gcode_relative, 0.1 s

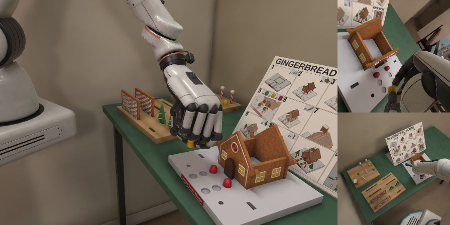R 307 -386 871, -18 3 -98, -10 -99 -2, 4, tips 24 46 154, 25 83 157, 9 62 99, -14 58 88, -30 57 80. Base. Camera -172 -673 1181, 74 55 -37, 61 -80 3

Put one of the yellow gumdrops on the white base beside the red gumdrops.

G91 G1 X-6.1 Y-17.6 Z-8.8 A-0.1 B-0.6 C-2.7 S1.0
